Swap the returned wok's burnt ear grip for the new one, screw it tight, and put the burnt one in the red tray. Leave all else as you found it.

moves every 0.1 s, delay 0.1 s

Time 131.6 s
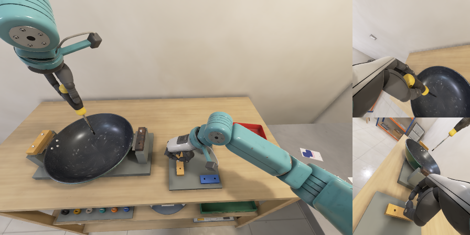C546 R502622313500600500404500527000t518535606i520553608m506544567e587591280 L427560328500600500581500442023t516474624i525436626m506437626e393498267 E497546

R504523499
R501513499
hold
hold
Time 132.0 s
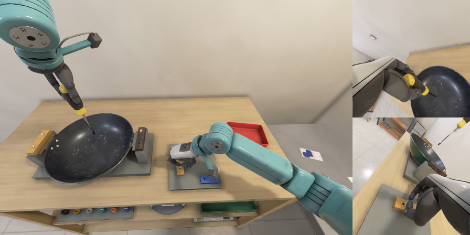C546 R504630313500600500404500527000t518535606i520553608m506544567e590594275 L427560328500600500581500442023t516474624i525436626m506437626e393498267 E497546

hold
R499501501
R499503501
R499505500
R499505500
R499505500
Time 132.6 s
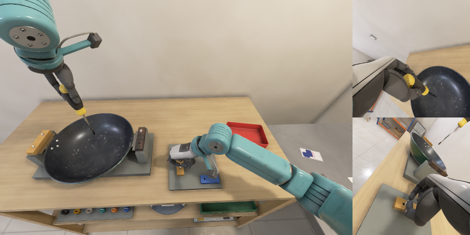C546 R504631313500600500404500527000t518535606i520553608m506544567e590594275 L427560328499600500581500442023t516474624i525436626m506437626e393498267 E497546

R500505500
R500505499
R500505500
R500505500
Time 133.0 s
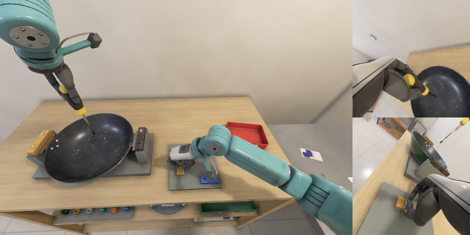C546 R503633313500600500404500527000t518535606i520553608m506544567e589595274 L427560328499600500581500442023t516474624i525436626m506437626e393498267 E497546

R500506500
R500506500
R500504500
Lt501482495i497512496
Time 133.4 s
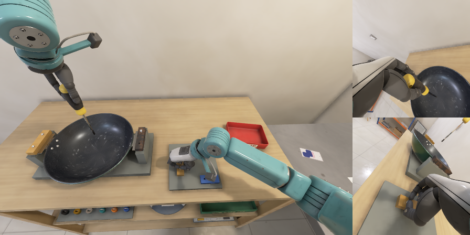C546 R503636313500600500404500527000t518535606i520553608m506544567e589595274 L427560328499600500581500442023t516474624i525436626m506437626e393498267 E497546

hold
hold
Rt500502499i500498499m500500499 Lt502480494
Rt500501500i500499500m500500499
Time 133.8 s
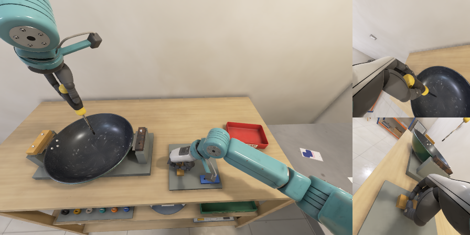C546 R503636313500600500404500527000t518535606i520553608m506544567e589596274 L427560328499600500581500442023t515474624i523436626m506437626e393498267 E497546

Rt500499500i500501500m500500501
Rt500498500i500502500m500500501
Rt500497500i500503500
Rt500494501i499509500m500500503
